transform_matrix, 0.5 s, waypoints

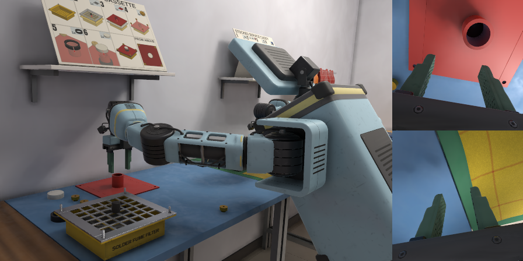R 397 -199 91, 0 -1 -100, -9 -100 1, 35. L 670 332 90, -1 0 -100, 1 -100 0, 60. Base. Camera -293 997 410, 66 -74 -15, -74 -67 4
right matrix: 0.996 -0.086 -0.004 0.397 -0.086 -0.996 -0.009 -0.199 -0.003 0.010 -1.000 0.091; gripper: 0.035
left matrix: 1.000 0.011 -0.009 0.670 0.011 -1.000 -0.003 0.332 -0.009 0.003 -1.000 0.090; gripper: 0.060
base: 0.000 0.000 0.000

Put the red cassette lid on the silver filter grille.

right matrix: 0.996 -0.086 -0.004 0.397 -0.086 -0.996 -0.008 -0.199 -0.003 0.009 -1.000 0.090
left matrix: 1.000 0.010 -0.002 0.710 0.010 -1.000 -0.001 0.314 -0.002 0.001 -1.000 0.072
